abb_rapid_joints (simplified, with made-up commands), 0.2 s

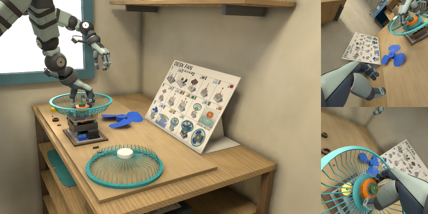R joints 142 6 35 131 31 20 8, 439 -77 123, -1 0 -100, 98 18 -1, 46, tips 12 10 104, 19 68 105, 6 68 105, -8 34 54. L joints 127 16 0 63 -38 -45 -43, 621 204 212, 0 0 -100, -49 87 0, 29, tips 12 -18 105, 20 -60 105, 5 -60 106, -8 -34 56. Torso joints 703. Base. Camera 119 -1154 469, 50 81 -30, 86 -52 4
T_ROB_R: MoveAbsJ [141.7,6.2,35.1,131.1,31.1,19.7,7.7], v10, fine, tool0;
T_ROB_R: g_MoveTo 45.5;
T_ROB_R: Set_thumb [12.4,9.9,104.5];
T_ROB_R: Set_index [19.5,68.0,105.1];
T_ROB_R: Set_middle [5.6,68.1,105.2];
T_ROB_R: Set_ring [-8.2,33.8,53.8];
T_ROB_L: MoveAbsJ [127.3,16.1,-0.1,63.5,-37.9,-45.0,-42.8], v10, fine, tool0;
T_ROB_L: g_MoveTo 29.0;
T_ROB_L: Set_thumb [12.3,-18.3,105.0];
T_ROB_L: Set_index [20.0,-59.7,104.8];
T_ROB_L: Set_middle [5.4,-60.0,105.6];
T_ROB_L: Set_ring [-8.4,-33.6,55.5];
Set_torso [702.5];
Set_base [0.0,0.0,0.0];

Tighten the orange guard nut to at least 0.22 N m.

T_ROB_R: MoveAbsJ [139.1,-3.4,44.5,126.5,52.4,8.8,42.9], v200, fine, tool0;
T_ROB_R: g_MoveTo 30.5;
T_ROB_R: Set_thumb [13.4,23.7,102.6];
T_ROB_R: Set_index [19.5,62.1,104.3];
T_ROB_R: Set_middle [5.5,59.2,103.3];
T_ROB_R: Set_ring [-8.2,33.8,52.1];
T_ROB_L: MoveAbsJ [127.5,16.1,-0.1,63.4,-38.0,-45.1,-42.8], v10, fine, tool0;
T_ROB_L: g_MoveTo 28.7;
T_ROB_L: Set_thumb [12.4,-18.6,104.9];
T_ROB_L: Set_index [20.0,-59.8,104.8];
T_ROB_L: Set_middle [5.5,-60.1,105.6];
T_ROB_L: Set_ring [-8.4,-33.9,54.9];
Set_torso [701.0];
Set_base [0.0,-0.2,0.0];
